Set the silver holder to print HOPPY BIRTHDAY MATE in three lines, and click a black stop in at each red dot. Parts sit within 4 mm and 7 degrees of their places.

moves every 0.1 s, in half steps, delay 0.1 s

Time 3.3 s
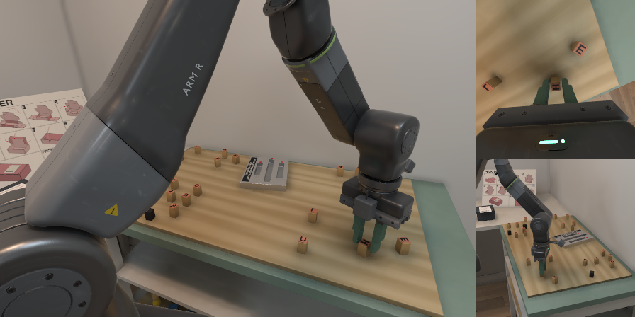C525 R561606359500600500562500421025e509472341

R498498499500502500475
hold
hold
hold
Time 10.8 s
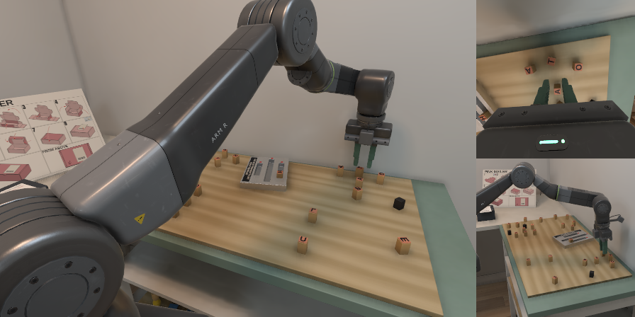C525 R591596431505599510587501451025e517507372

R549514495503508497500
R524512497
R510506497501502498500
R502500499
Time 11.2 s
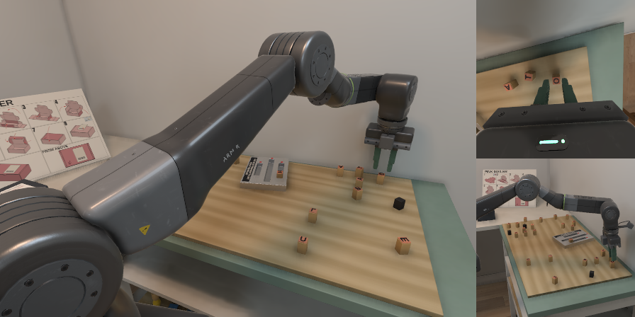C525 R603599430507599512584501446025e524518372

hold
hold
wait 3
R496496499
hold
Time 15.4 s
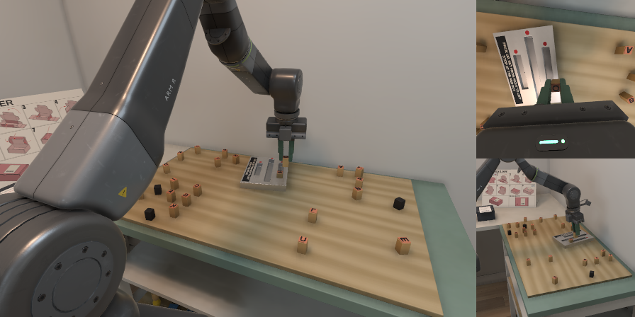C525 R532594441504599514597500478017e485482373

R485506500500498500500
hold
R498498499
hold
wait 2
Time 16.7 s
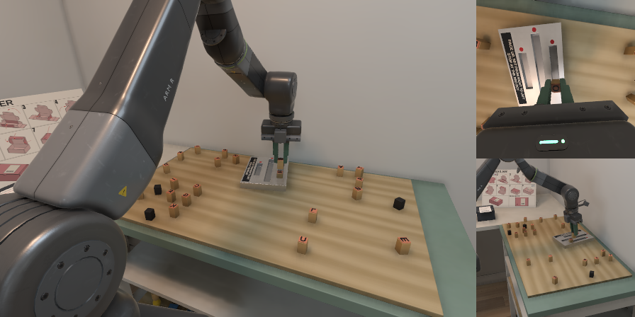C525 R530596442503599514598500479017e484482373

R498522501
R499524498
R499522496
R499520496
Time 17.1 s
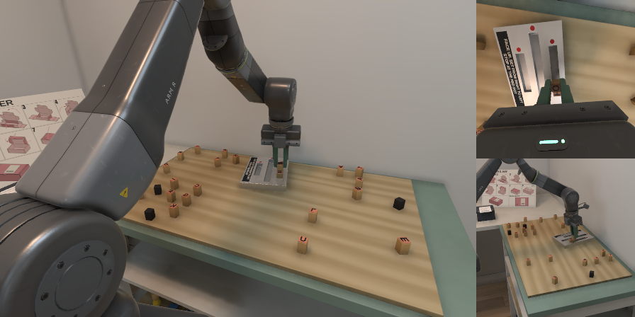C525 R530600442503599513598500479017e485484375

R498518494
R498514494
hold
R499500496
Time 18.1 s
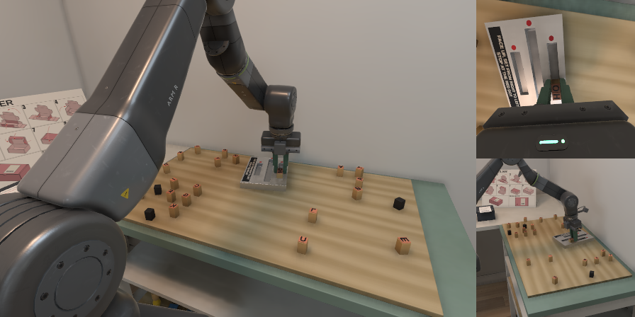C525 R530604441503599514598500479020e485486376

R498498501
hold
hold
hold
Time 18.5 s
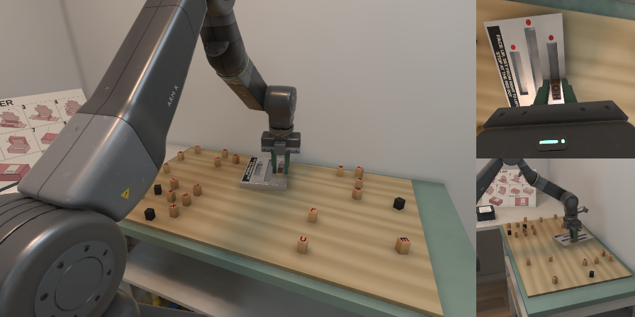C525 R530605441503599514598500479025e485486377

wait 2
R499490498
R498480499500498500500
R491468505500492500500
R481464514498484501500
R459470536496464499500
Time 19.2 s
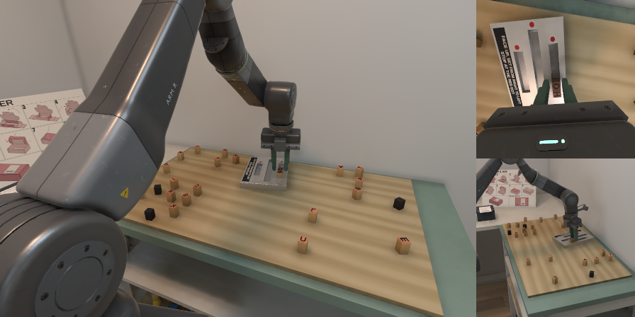C525 R529601442502599514598500482025e484484375

R437478559494442500500
R420488573494428500500
R413494579493420498500
R412498581493418498500
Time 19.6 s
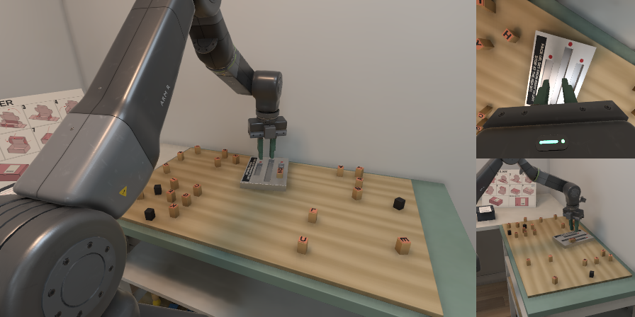C525 R517596453498599510598500520025e479487380

R412500581495418497500
R416500580496418495500
R419498577496422495500
R429500568496430495500
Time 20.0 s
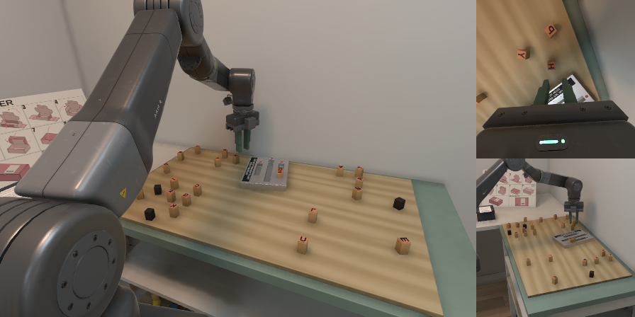C525 R499596471497600503568500573025e469498391

R439506559499442496500
R455512543499456498500
R471516528499470498500
R484512515501482498500
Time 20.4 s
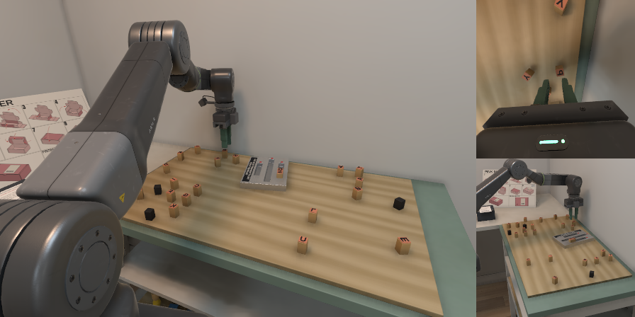C525 R485598484499600500530501595025e461512399

R492508507502492499500
hold
hold
hold
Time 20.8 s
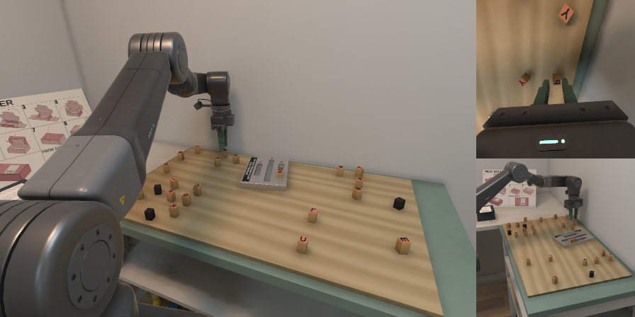C525 R483600487500600500522500598025e460515400

R500504500
R499512502
R498520501
R499524498
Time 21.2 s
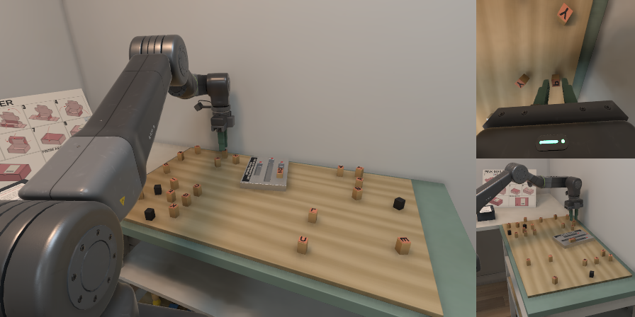C525 R483602487500600500522500598025e460516401

R501520498
R501512498
R499504498
hold
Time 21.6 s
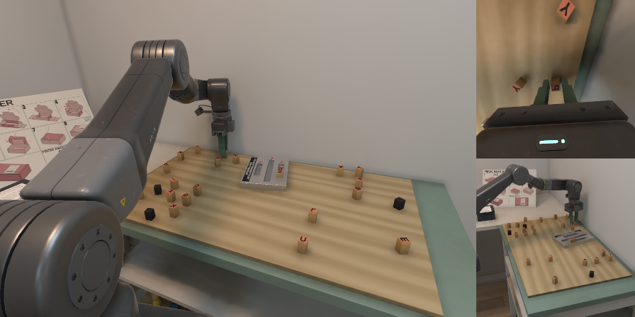C525 R483606487500600500522500598025e460519402

R499498498500500500475
hold
hold
hold
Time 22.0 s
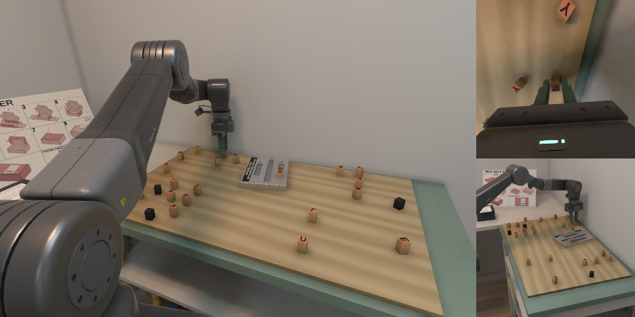C525 R483606487500600500522500598017e460519402

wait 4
R499486498
R501474498
R503458495500502500500
R509450489500510500500
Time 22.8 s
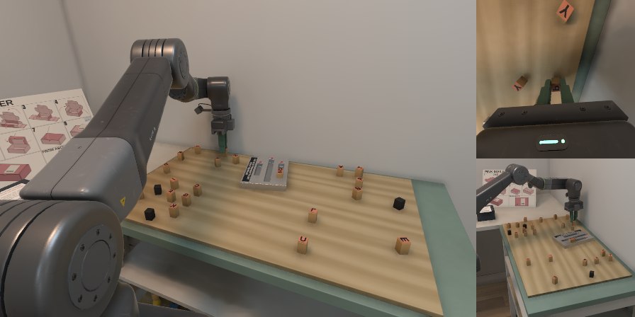C525 R483603487500600500522500598017e460518401

R530452470500528500500
R556460449500550500500
R576474433500570500500
R587488423500580500500
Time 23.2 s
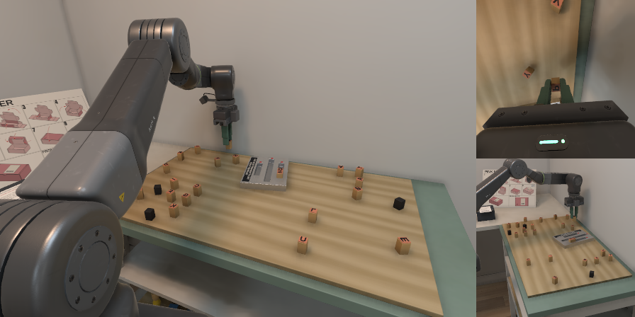C525 R489594482500600500542500591017e463507397

R592498417500586500500
R594500417500588500500
R590498418500586500500
R587498421500582500500
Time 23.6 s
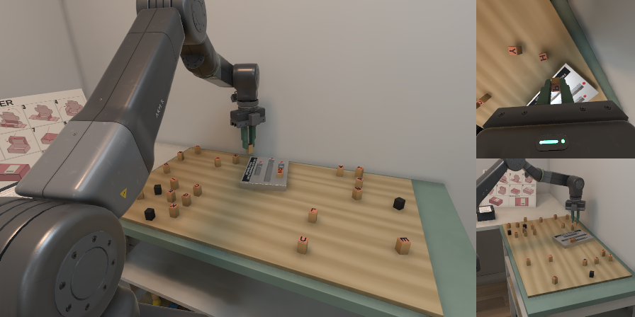C525 R509593465500600501587500549017e473495388

R577500430498572501500
R566504442498562501500
R547508456499546498500
R532510467499532498500
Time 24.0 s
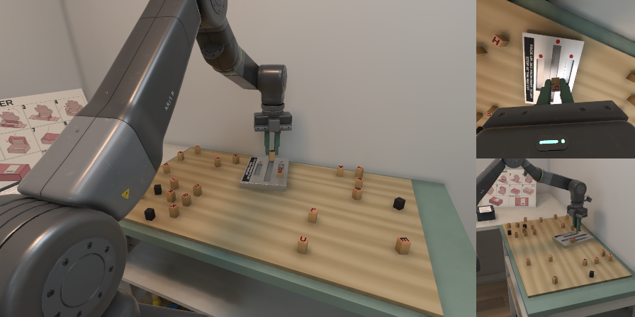C525 R526593450499600500600501496017e482490381

R518508482500518500500
R508506491500508500500
hold
hold
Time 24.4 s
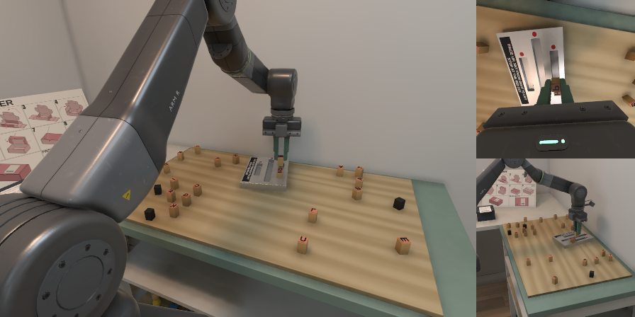C525 R531596446500600500598500480017e485489380

hold
R498506501
R501514502
R501522502
R499524498
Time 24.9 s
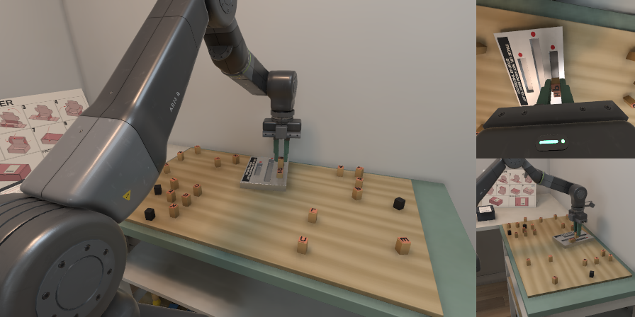C525 R531597446500600500598500480017e485490380

R497524497
R497520497
R498518494
R498512494
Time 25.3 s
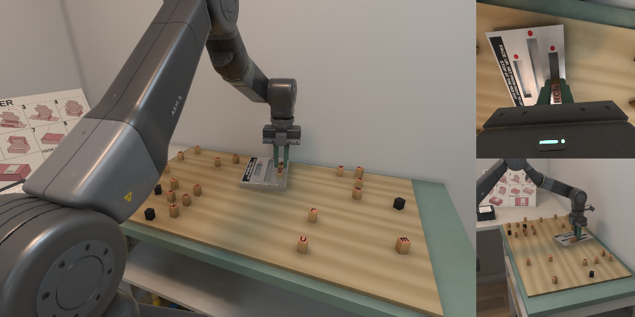C525 R531603446500600500598500480017e486493382

R499506496
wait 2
R499500498500500500510
R499500498500500500508
hold
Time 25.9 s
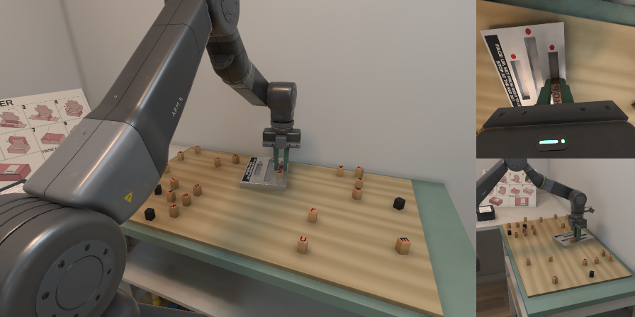C525 R531604445500600500598500480017e486493382

hold
hold
hold
hold
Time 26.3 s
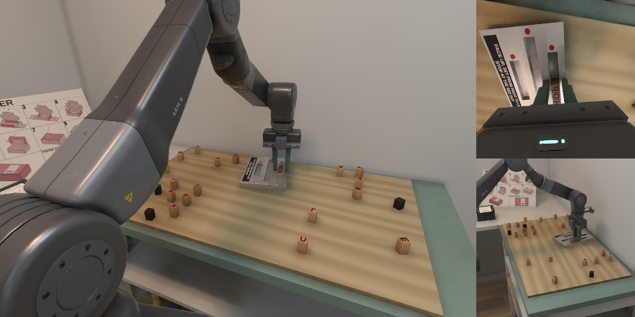C525 R531605445500600500598500480025e486494382

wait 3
R498490499
R497480497
R488470495500502500500
R474464489498506501500
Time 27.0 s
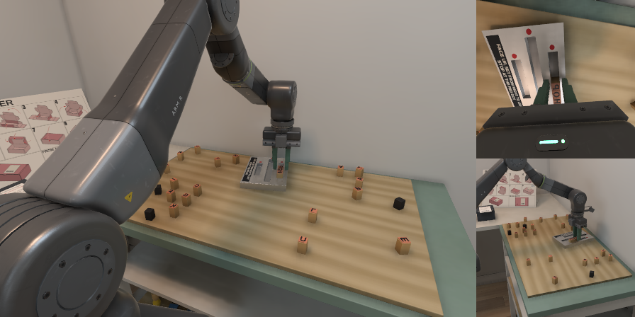C525 R531603445500600500598500480025e486492382

R441466478498516501500
R408476467496524501500
R385486458494528502500
R373496455494530502500
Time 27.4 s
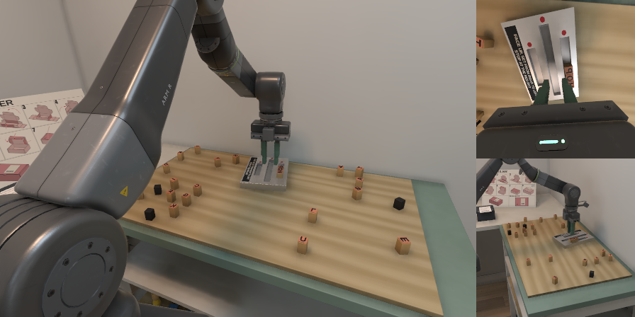C525 R519597441499600499595500469025e479484377

R369498454494532502500
R370498452495532504500
R370498452495532504500
R371500454495532504500
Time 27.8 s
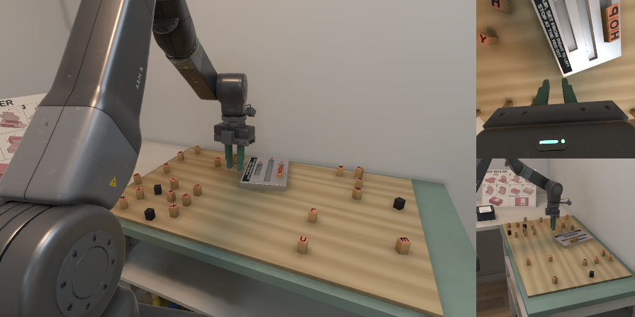C525 R491596431497600495586500448025e465474372

R371500454495532506500
R371498454495532506500
R371498454495532506500
R371498454495532506500
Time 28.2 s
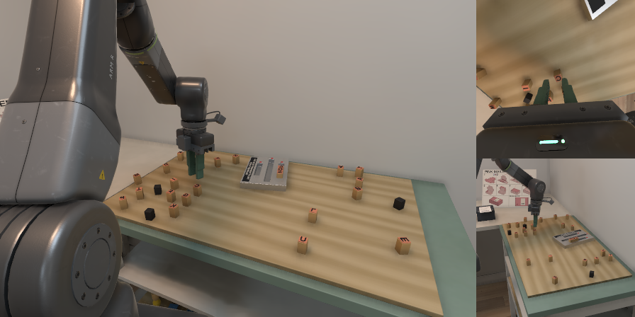C525 R463596422493600493571500429025e451468366

R374498457498532507500
R376498458498530507500
R390502463497526505500
R406504468497522505500
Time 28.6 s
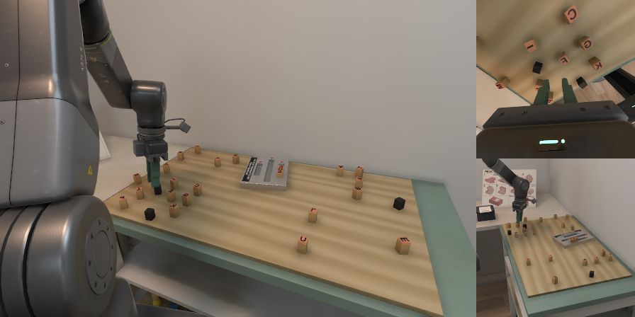C525 R436596412488599493552500415025e439465359

R432510477497518505500
R455514482499512504500
R474512491501508502500
R488508495
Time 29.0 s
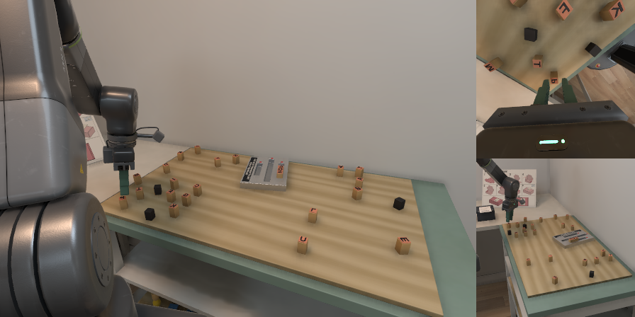C525 R420598407485599493540500408025e431464357

hold
hold
hold
hold
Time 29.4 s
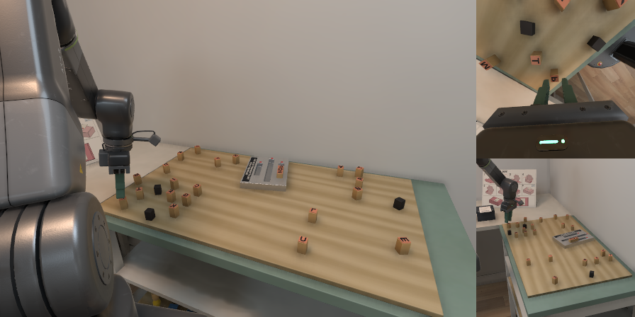C525 R418600407484599494539500408025e430465357

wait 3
R500506500
R498514501
R498522499
R497524497
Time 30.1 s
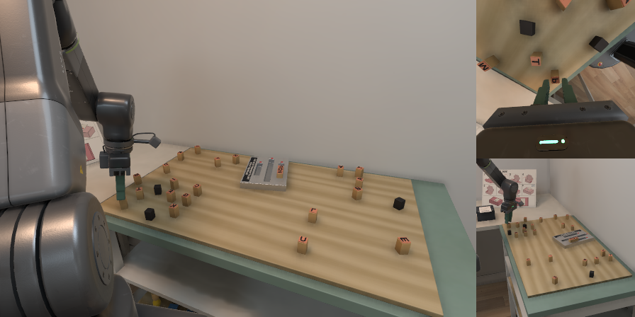C525 R418602407484599493539500408025e430466359

R497520497
R497512497
R499506498
hold
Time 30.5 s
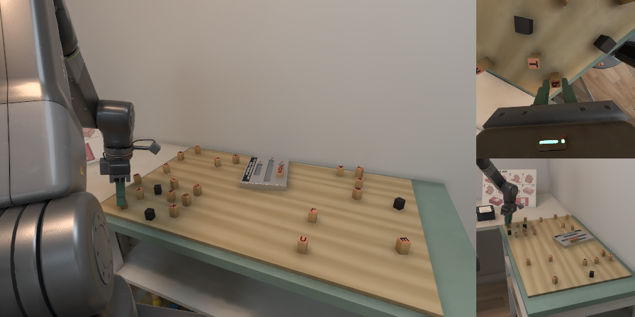C525 R417606407484599493539500408025e428468361

hold
R501498498501500502475
hold
R501498498500500500500
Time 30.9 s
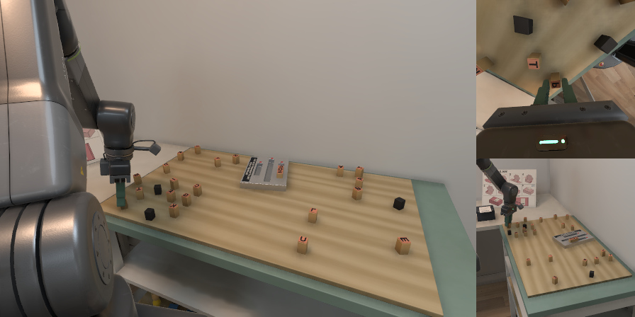C525 R417606407484598494539500408025e428468362

hold
hold
hold
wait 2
R501488498
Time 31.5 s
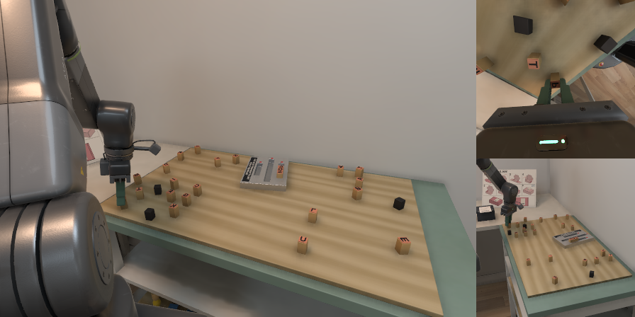C525 R417606407484598493539500408017e428468362

R501474498
R506460498500502500500
R513450502500508500500
R540452515500522500500
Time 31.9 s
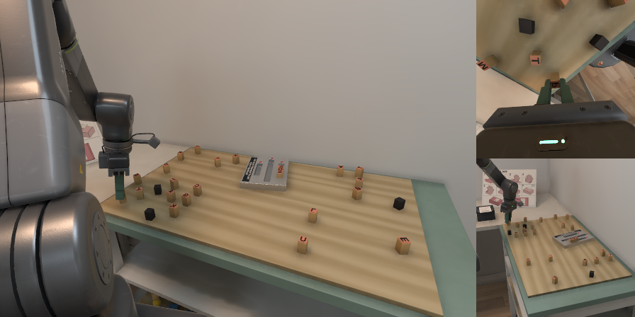C525 R418600407484599494538500407017e430466358

R571458526500538500500
R597476537500552500500
R612490543500560500500
R618500545500564500500
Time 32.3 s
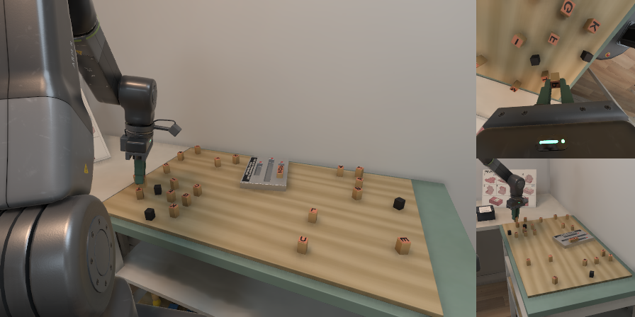C525 R434593413482598499507500400017e439462355

R621500547500566500500
R623500546499568498500
R621498547501566498500
R620500545501566498500
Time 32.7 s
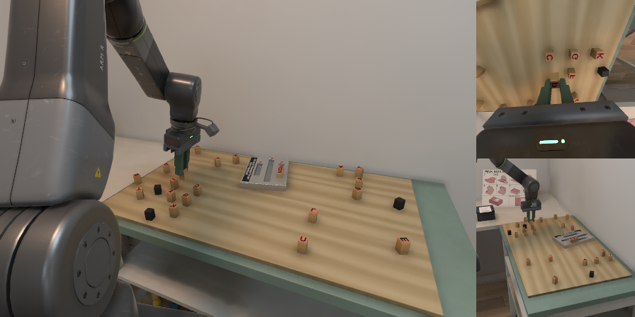C525 R460593424484598506459499409017e451464360

R620498545502566499500
R620500545500566500500
R622500544499566498500
R620500545499566498500
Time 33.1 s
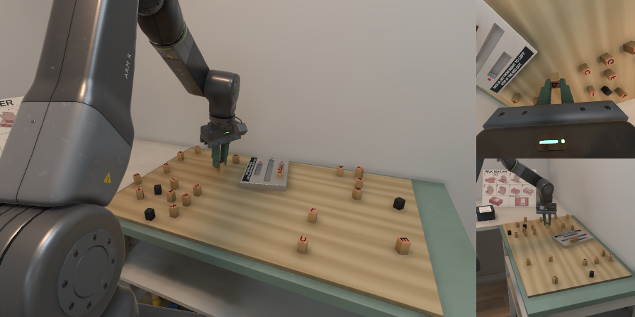C525 R487593434489598513420499440017e463469365

R620498545501566498500
R618498543501564498500
R613498541502562499500
R601500536502556499500
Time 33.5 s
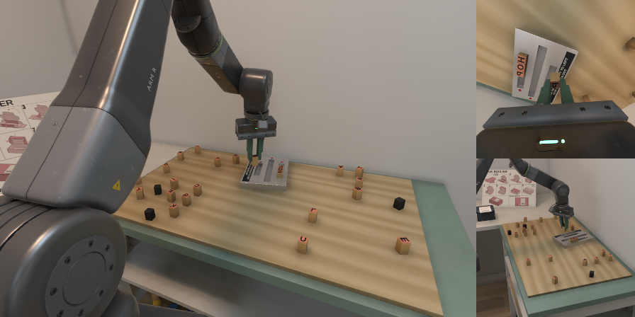C525 R513593443497599517401499484017e475476371

R587504530499546498500
R563508522499534498500
R543512516500524500500
R521508508502514499500
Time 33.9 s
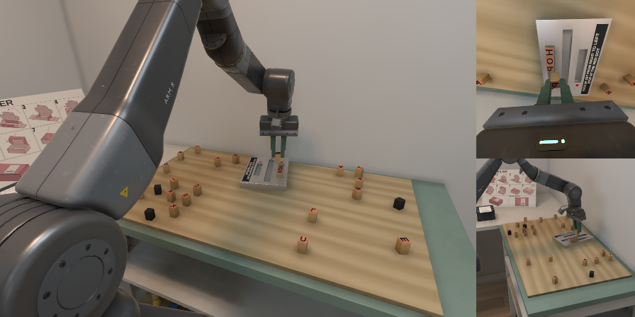C525 R530594450502599517401500516017e483484376

R509504503
R502500499499502498500
hold
hold
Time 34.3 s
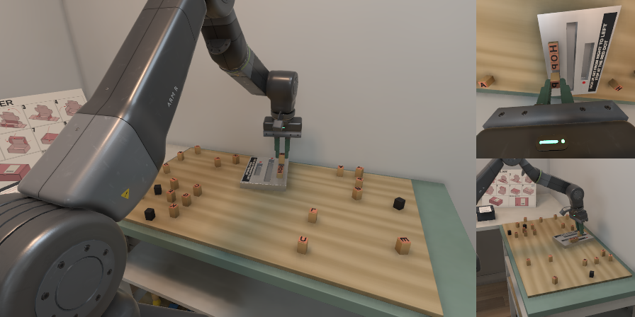C525 R532596451504599517402500520017e485487377

hold
hold
hold
R495498497
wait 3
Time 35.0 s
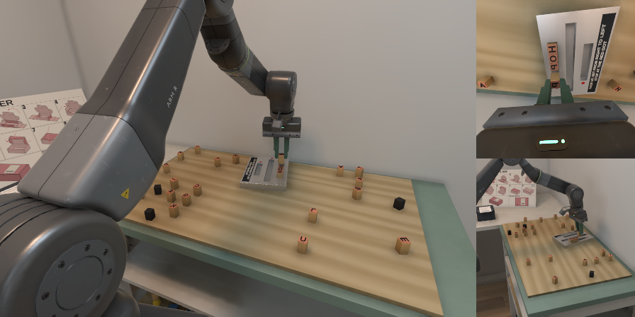C525 R532596451504599516402500520017e485486377

R499506498
R498512499
R498520499
R498522499
R499524496
